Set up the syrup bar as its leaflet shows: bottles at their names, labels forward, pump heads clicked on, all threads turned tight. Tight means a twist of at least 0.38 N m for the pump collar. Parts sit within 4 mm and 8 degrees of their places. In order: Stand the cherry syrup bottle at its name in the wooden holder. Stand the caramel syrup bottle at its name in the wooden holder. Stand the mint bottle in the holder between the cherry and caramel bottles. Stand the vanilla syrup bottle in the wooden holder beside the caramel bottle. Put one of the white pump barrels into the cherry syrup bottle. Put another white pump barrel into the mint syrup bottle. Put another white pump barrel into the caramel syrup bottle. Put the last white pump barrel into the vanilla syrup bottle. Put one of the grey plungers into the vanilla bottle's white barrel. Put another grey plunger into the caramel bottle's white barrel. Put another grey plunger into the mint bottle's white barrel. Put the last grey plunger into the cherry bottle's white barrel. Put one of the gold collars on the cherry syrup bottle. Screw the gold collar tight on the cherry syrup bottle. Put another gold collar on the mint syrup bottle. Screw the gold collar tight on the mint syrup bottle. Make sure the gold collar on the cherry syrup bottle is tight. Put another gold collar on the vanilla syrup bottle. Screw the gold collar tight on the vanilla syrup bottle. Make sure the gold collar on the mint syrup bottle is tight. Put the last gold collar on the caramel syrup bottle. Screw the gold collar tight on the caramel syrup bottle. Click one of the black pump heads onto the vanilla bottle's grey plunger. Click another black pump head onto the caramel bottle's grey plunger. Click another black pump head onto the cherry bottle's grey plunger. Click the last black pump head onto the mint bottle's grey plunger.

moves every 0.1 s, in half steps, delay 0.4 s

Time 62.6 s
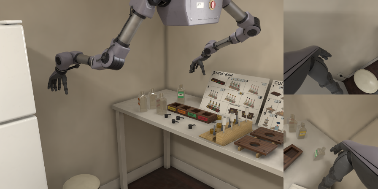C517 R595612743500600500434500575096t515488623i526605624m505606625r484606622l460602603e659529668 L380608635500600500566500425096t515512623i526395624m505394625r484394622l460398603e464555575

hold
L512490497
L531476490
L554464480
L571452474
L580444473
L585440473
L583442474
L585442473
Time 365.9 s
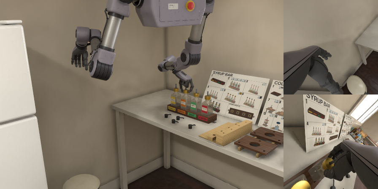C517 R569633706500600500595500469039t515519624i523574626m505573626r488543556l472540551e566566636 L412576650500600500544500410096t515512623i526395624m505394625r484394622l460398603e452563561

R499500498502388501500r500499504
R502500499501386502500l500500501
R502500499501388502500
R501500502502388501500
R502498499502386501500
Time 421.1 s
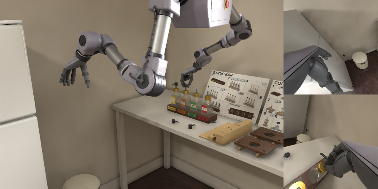C517 R570626707492599492409496540003t514537623i522564625m505545620r488543555l472540551e640532653 L428576548500600500583500444096t515512623i526395624m505394625r484394622l460398603e506563491

R500502498t505522491i498481493m500496497
R500500498t502508497i499493498m500499499
R500500498t499500500i500501500m500501500
Rt500499500
Rm500501500
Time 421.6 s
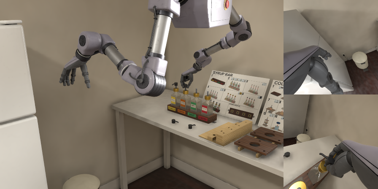C517 R570627707492599492409496540002t514537623i522564625m505544620r488543555l472540551e640533652 L428576548500600500583500444096t515512623i526395624m505394625r484394622l460398603e506563490

Rt500499500i500500499m500502500
Rt500498500i500502500m500504501
Rt500493500i501506500m500512503r500499503l500499502
Rt501488501i501510500m500521504r500497506l500499504
Rt501487501i501511500m500529504r500498507l500499504
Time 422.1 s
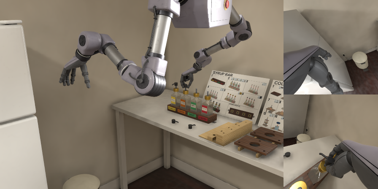C517 R570627706492599492409496540006t514534623i522567625m505545619r488543555l472540551e640533652 L428576548500600500583500444096t515512623i526395624m505394625r484394622l460398603e506563490

Rt501490501m500521503r500498506l500499505
Ri500503500m500509501r500500505l500499504
Ri500499500r500500503l500499504
Ri500498500m500499500
Ri500497500
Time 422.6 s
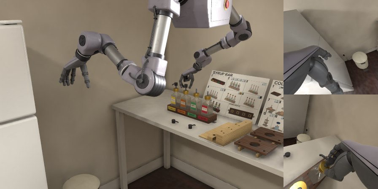C517 R570627706492599492409496541038t515522624i523578625m505571624r489541562l473539555e640533652 L428576548500600500583500444096t515512623i526395624m505394625r484394622l460398603e506563490

Ri500497500
R500492500
R500474500
R502460500
R500456500
R498462500
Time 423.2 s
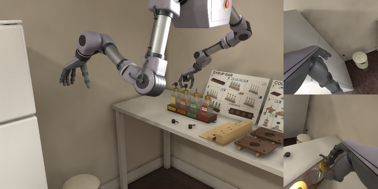C517 R570627706492599492409496541043t515518624i523576625m505575625r489540566l473538560e640533652 L428576548500600500583500444096t515512623i526395624m505394625r484394622l460398603e506563490

R498478500
hold
hold
hold
hold
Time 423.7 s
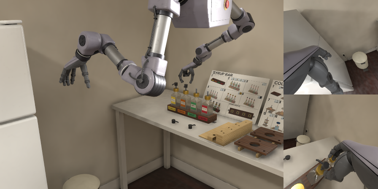C517 R570617707492599493409496540042t515518624i523575625m505575625r489540566l473538560e644522657 L428576548500600500583500444096t515512623i526395624m505394625r484394622l460398603e506563490

R497500495i500499500
R494500492t500504500i500496500m500496500
Ri500495500
Rt500504500i500495500m500496500
R500500500t500504500i500495500m500496500
Rt500504500i500495500m500496500
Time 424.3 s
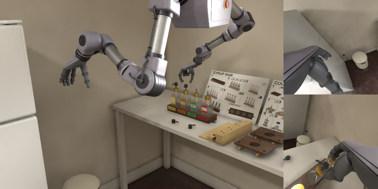C517 R569617706492599492409496541042t515518624i523575625m505575625r489540566l473538560e644522657 L428576548500600500583500444096t515512623i526395624m505394625r484394622l460398603e506563490

Rt500504500i500495500m500496500
Rt500504500i500495500m500496500
Rt500504500i500495500m500496500
Rt500504500i500495500m500496500
Rt500504500i500495500m500496500
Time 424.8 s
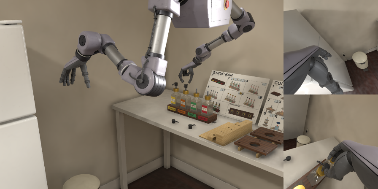C517 R569617706492599492409496541029t515524624i522568625m505569625r489540566l473538560e644522657 L428576548500600500583500444096t515512623i526395624m505394625r484394622l460398603e506563490

Rt500504500i500495500m500496500
Rt500504500i499495500m500496500
Rt500504500i499494500m500496500
Rt500504500i499494500m500496500
R500504500t500504500m500496500
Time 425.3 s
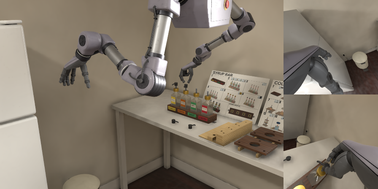C517 R569617705492599492409496541015t515530624i522559625m505562625r489540566l473538560e644522657 L428576548500600500583500444096t515512623i526395624m505394625r484394622l460398603e506563490

R500512500t500505500m500496500
R500518500t500505500m500496500
R500520500t500505500m500495500
R500520500m500499500
R500524498t501514495i499493497m500495498r500500499l500500499
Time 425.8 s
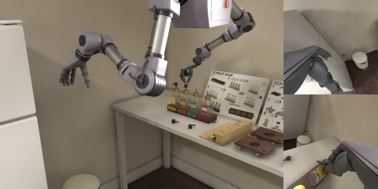C517 R569617706492599492409496540003t515536624i521552626m505556625r489540566l473538560e644522657 L428576548500600500583500444096t515512623i526395624m505394625r484394622l460398603e506563490

R503526497t503528487i499486494m500489494r500500497l500500497
R501526494t505538479i498481490m500484490
Rm500488492r500500497
Rt505534481m500491494r500500497l500500498
Rl500500498
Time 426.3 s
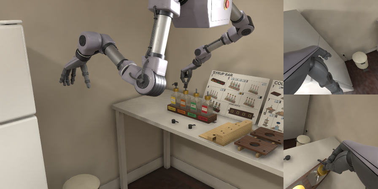C517 R569620706492599492409496540000t516540625i521550625m505549624r489540565l473538559e643527655 L428576548500600500583500444096t515512623i526395624m505394625r484394622l460398603e506563490

Rt505532482r500500497l500500498
R504514493t503525487i499487494m500497498r500500499
R506502493t501502497i500504499m500513502r500500503l500500502
R503488495t500479502i501515500m500523504r500499506l500500505
R500476498500502500500t499472502i502521500m500526503r500500506
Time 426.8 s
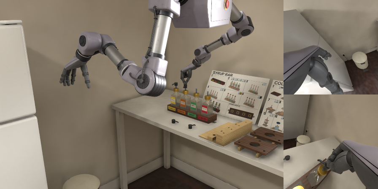C517 R568620706492599492409496540000t515544623i521551625m505544621r489540561l473538555e643527654 L428577548500600500583500444096t515512623i526395624m505394625r484394622l460398603e506563490

R500476502t499476502m500520502
R500490500i501511500m500510501
Rt500497500
hold
hold
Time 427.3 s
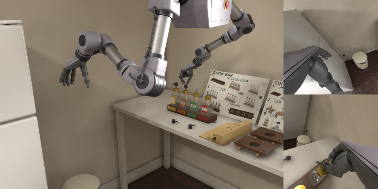C517 R569618705492599492409496541021t515529624i522564625m505565624r489540565l473538559e644523656 L428576548500600500583500444096t515512623i526395624m505394625r484394622l460398603e506563490

hold
R502516500
R504534501
R502538498
R500532498
R500518500
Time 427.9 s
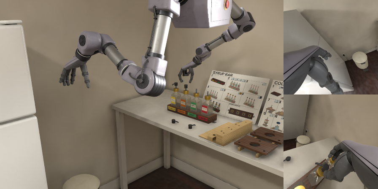C517 R569617705492599492409496541042t515518624i523575625m505575625r489540566l473538559e644523656 L428576548500600500583500444096t515512623i526395624m505394625r484394622l460398603e506563490

hold
hold
hold
hold
Rt500505500i500497500m500496500
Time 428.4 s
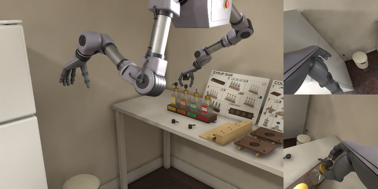C517 R569624705492599492409496541042t515518624i523575625m505575625r489540566l473538559e642530652 L428576548500600500583500444096t515512623i526395624m505394625r484394622l460398603e506563490

R502500500500502500500t500506500i500495500m500495500
Rt500506500m500495500
Rt500505500i500495500m500495500
Rt500504500i500495500m500495500
Rt500504500i500495500m500495500
Rt500504500i500495500m500495500
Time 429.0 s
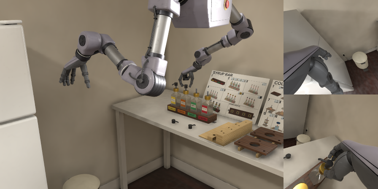C517 R570624705492599492409496542036t515522624i523573625m505572625r489540566l473538559e642530652 L428576548500600500583500444096t515512623i526395624m505394625r484394622l460398603e506563490

Rt500504500i500495500m500495500
Rt500504500i500495500m500494500
Rt500502500i500499500m500494500
Ri500499499m500499499
R500502500500502500500t501510497i500495498m500497497r500500499l500500499
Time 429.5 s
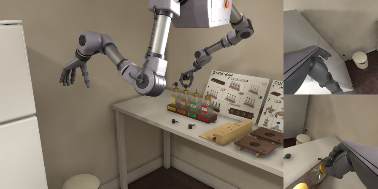C517 R570624705492599492409496542020t515529624i522565625m505564626r489540566l473538559e642530652 L428576548500600500583500444096t515512623i526395624m505394625r484394622l460398603e506563490

R500502500500510500500t502518494i499491497m500494496r500500497l500500497
R500500500500520500500t502516495i499492498
R500500498500526500500r500500497
R500500498500530500500t502515495i499491497m500492497r500500497l500500498
R498500498500532500500t502516495i499490497l500500498
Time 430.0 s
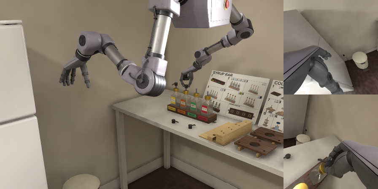C517 R570624705492599492410496543016t515531624i522563625m505561625r489540565l473538559e642531651 L428576548500600500583500444096t515512623i526395624m505394625r484394622l460398603e506563490

R498500500500532500500t502518494i499489497m500491497r500500497l500500498
R500502500502530500500t502520493m500491496l500501498
R500500500502526500500r500501497l500501498
R500500498500522500500i499489496r500501497l500501498
R498500500500516500500l500501498
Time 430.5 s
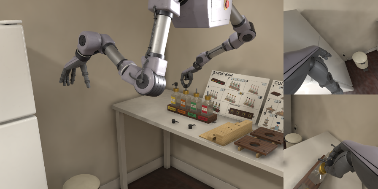C517 R570624705491599494422497562015t515532624i522562625m505560625r489540561l473538555e643535645 L428576548500600500583500444096t515512623i526395624m505394625r484394622l460398603e506563490

R500502500502508500500
R500500500r500501499l500501499
hold
hold
hold
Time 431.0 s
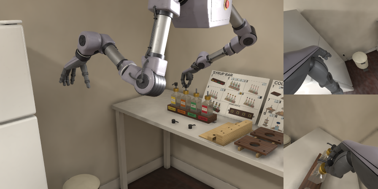C517 R569624705490599496438496578014t514532624i522562625m505560625r488541557l472539552e642540638 L428576548500600500583500444096t515512623i526395624m505394625r484394622l460398603e506563490

Rt502511497i500494498m500495498
R500500500498498500500t500501500i500499500m500499500
Rt500499500i500501500m500501500
hold
Rt500500499i500501500m500501500
Ri500501500m500501500
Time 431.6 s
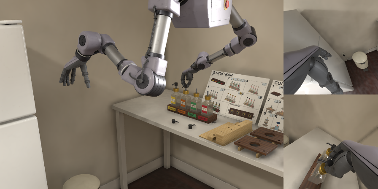C517 R569624705490599497438496578015t515531624i522562625m505560625r488542556l472540551e642539639 L428576548500600500583500444096t515512623i526395624m505394625r484394622l460398603e506563490

Rt500496500i500505500m500505500
Rt500491500i501508500m500511499r500498504l500498504
Rt501489501i501510500m500512500r500497506l501498505
Rr500498507l501498506
Rr500500506l500499504
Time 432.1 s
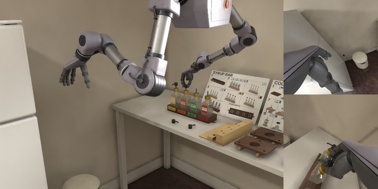C517 R569624705490599496437497578019t514529624i522564625m505562625r488542556l472540551e642539639 L428576548500600500583500444096t515512623i526395624m505394625r484394622l460398603e506563490

Rt500503500i500499500m500500501r500500505l500500503
Rt500508500i500495500m500496500r500500503l500500502
Rm500495500
R500500500500502500500t500506500i500495500m500494500
Rt500505500i500495500m500495500
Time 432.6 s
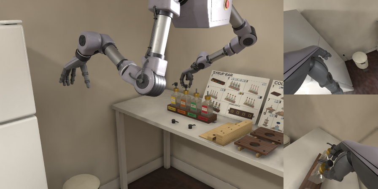C517 R569624705490599496437497578042t515518625i523575625m505575625r489540564l473537558e642539639 L428576548500600500583500444096t515512623i526395624m505394625r484394622l460398603e506563490

Rt500505500i500495500m500495500
Rt500505500i500495500m500494500
Rt500505500i500495500m500494500
Rt500505500i499495500m500494500
Rt500502499i500499499m500499499
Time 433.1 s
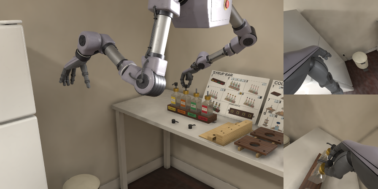C517 R569624705490599496438497578026t515527625i522568625m505568626r489540566l473538560e642539639 L428576548500600500583500444096t515512623i526395624m505394625r484394622l460398603e506563490

Rt501511497i500496499m500496498r500500499l500500499
Rt502519493i499492497m500493496r500500497l500500497
Rt502523492i499489497m500490496
R500500500500504500500t502521492r500500497l500500497
R500500500500512500500i499488496m500489495r500500497l500500498
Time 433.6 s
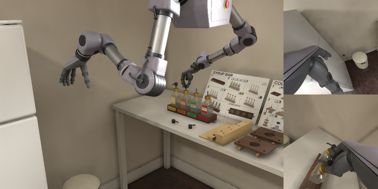C517 R569624705490599496438497578017t515531625i522563625m505562626r489540566l473538560e642539639 L428576548500600500583500444096t515512623i526395624m505394625r484394622l460398603e506563490

R500500500500518500500r500500497l500500498
R500500500500522500500r500500497l500500498
R498500500502522500500
R498500500502520500500m500490496r500501497l500501498
R500500500500516500500
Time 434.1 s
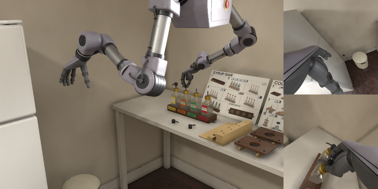C517 R569624705490599497442497582014t515534624i522563625m505562625r489540562l473538555e642541637 L428576548500600500583500444096t515512623i526395624m505394625r484394622l460398603e506563490

R500500500500510500500
R500500500500506500500r500501499l500501498
hold
R500500500
Rr500501499l500501499
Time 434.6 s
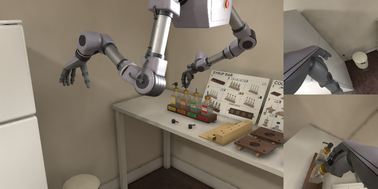C517 R569624705489599499457496590014t515533624i522563625m505562625r488541557l473538553e641543634 L428576548500600500583500444096t515512623i526395624m505394625r484394622l460398603e506563490

Rt503519493l500501500
Rt501509497i500495498m500495498
Rt499500500i500501500m500500501r500499501l500499500
Rt500499500m500501500l500499500
Ri500501500
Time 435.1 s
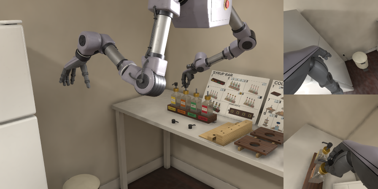C517 R569624705489599499458496591014t515533624i522563625m505562625r488542556l472540551e640544633 L428576548500600500583500444096t515512623i526395624m505394625r484394622l460398603e506563490

Ri500501500m500501499
Rt500499500i500502500m500502500
Rt500495500i500505500m500506500r500500501l500500501
Rt500490500i501508500m500509500r500499504l500499504
Rt500489500i501510500m500510500r500499506l500499506
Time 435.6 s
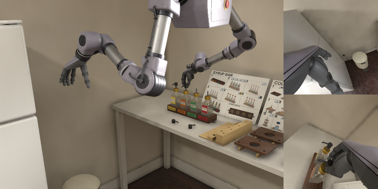C517 R569624705489599499458496591018t515531624i522565625m505564625r488541557l472539551e640544633 L428576548500600500583500444096t515512623i526395624m505394625r484394622l460398603e506563490

Ri501506500m500506500r500499506l500498505
Ri500502500r500500505l500499504
R500498500t501500500i500499500m500499500r500500503l500500503
R500480500500498500500t501498500i500501500m500501500
R497458497500496500500i500501500
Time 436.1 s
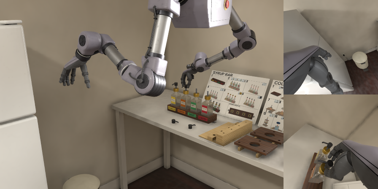C517 R569624705489599499458496591040t515520624i523576625m505575625r489540563l473538556e640544633 L428576548500600500583500444096t515512623i526395624m505394625r484394622l460398603e506563490

R482456471500482498500t500498500
R464472441501468496500m500501500
R454508422499456496500
R454544424499448496500
R455570428501442496500
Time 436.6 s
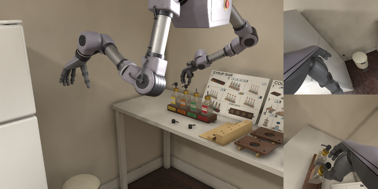C517 R569618705489599499456496590043t515518624i523576625m505576625r489540566l473538559e643540636 L428576548500600500583500444096t515512623i526395624m505394625r484394622l460398603e506563490

R457584435503440497500
R461592438503438497500
R462592440503438497500
R464594441503440497500
R464592441503444497500
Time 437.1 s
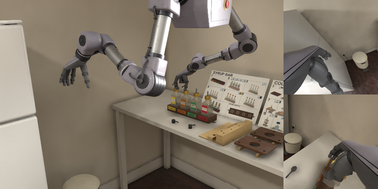C517 R558627685495600497422498562044t515517624i523576625m505576625r489540566l473538559e640547626 L428576548500600500583500444096t515512623i526395624m505394625r484394622l460398603e506563491

R463588445502450498500
R468578452502458498500
R480562469502470498500
R493546484500484498500
R499526496500494500500
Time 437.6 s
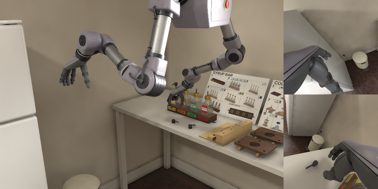C517 R547653668499600499400499510044t515517624i523576625m505576625r489540566l473538559e618561619 L428576548500600500583500444096t515512623i526395624m505394625r484394622l460398603e506563491

R500510500500498500500
hold
hold
hold
hold
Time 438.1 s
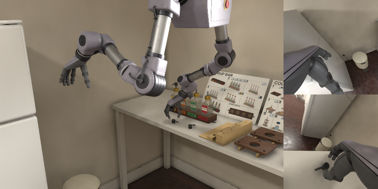C517 R544664664500600500400500495044t515517624i523576625m505576625r489540566l473538559e609564620 L428576548500600500583500444096t515512623i526395624m505394625r484394622l460398603e506563491

hold
R500500502
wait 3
R500516500t500502500i500499500m500499500
R500532500500498500500t500505500i500495500m500495500
R498534500t500505500
R498526500t500505500i500495500m500495500
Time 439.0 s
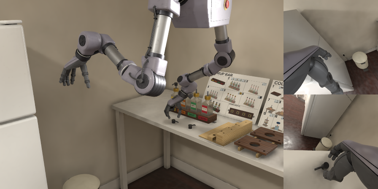C517 R544664664500600500400500495044t515517624i523576625m505576625r489540566l473538559e608564620 L428576548500600500583500444096t515512623i526395624m505394625r484394622l460398603e506563490

R500514500t500504500i500495500m500495500
Rt500504500i500495500m500495500
Rt500504500i500495500m500495500
Rt500504500i500495500m500495500
Rt500505500i500495500m500495500
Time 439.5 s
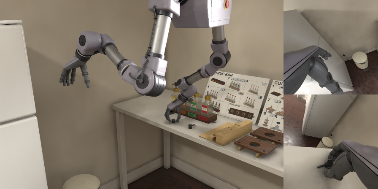C517 R544670664500600500400500494033t515523624i523570625m505571625r489540566l473538559e603565623 L428576548500600500583500444096t515512623i526395624m505394625r484394622l460398603e506563490

Rt500505500i500495500m500495500
Rt500505500i499495500m500495500
Rt500499500i500499500m500495500
Rt500507498i500495499m500497499
Rt502523492i499489496m500492495r500500498l500500498
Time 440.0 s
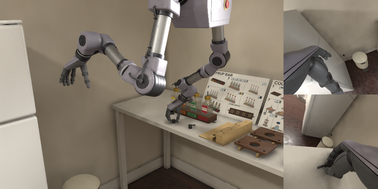C517 R544670665500600500400500494019t515529625i522563626m505563625r489540566l473538559e603565623 L428576548500600500583500444096t515512623i526395624m505394625r484394622l460398603e506563490

Rt503530489i499486495m500489494r500500497
Rl500500497
Ri499485495m500488495r500500497
Rr500500497l500500498
R502496500500502500500i499485494l500500498
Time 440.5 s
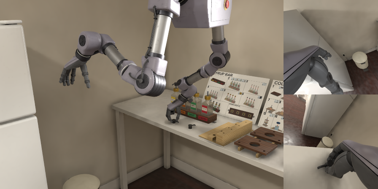C517 R544670664500600500400500494014t515531624i522561626m505559625r489540565l473538558e603565623 L428576548500600500583500444096t515512623i526395624m505394625r484394622l460398603e506563490

R508474502500510500500r500500497l500500498
R520448502500522500500
R546430506500542500500t504528489i499484494m500488494r500501497l500501498
R570424508500558500500t504532486i499482493m500486493l500501498
R580424508500566500500t505535484i498480492m500484492l500501498
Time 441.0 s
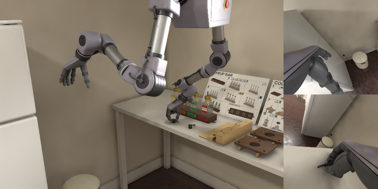C517 R545668665500600500400500497013t515532624i522561626m505559625r489540560l473538554e605565621 L427576548500600500583500444096t515512623i526395624m505394625r484394622l460398603e506563490

R576428509502566500500t505536482m500484491r500501499
R568432509502566500500t505536483l500501499
R566436509502564500500i498479491r500501499
R564438508502564500500
R566436509502566500500
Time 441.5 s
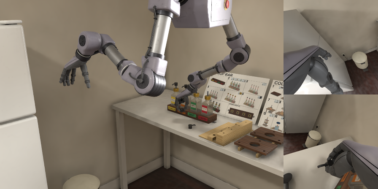C517 R559651666501600499408501539013t515532624i522561626m505559625r488541557l473539552e626559611 L428576548500600500583500444096t515512623i526395624m505394625r484394622l460398603e506563490

R568436507502566500500
R575430511502570500500
R581424512502574500500
R579426512502566500500
R572434510500556498500
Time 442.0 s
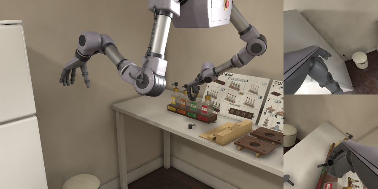C517 R577634669500600499445501583013t515532624i522561626m505559625r488542556l472540551e643547604 L428576548500600500583500444096t515512623i526395624m505394625r484394622l460398603e506563490

R554464508500540498500
R534492504500524498500
R516506500500512498500
R506504501t504530488i499482493m500487494r500501499l500501499
Rt504525490i499484494m500489495
